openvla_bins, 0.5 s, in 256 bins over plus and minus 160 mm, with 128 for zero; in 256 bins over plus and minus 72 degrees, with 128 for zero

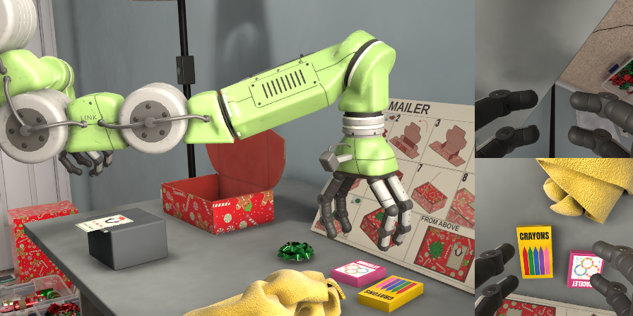R 190 112 976, 4 98 19, -69 -11 71, 75, tips 18 -45 146, 18 46 147, -18 45 147, -18 -46 147. L -344 33 1542, 23 85 48, -85 -6 52, 27, tips 18 21 130, 18 -22 130, -18 -21 131, -18 21 131. Base. Camera 1169, -5 -98 -19

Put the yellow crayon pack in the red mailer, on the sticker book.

137 130 112 129 129 128 152 128 128 128 128 128 128 128 128 128 128 128 128 128 128 128 128 128 128 55 128 128 128 128 128 128 128 128 128 128 128 128 128 128 128
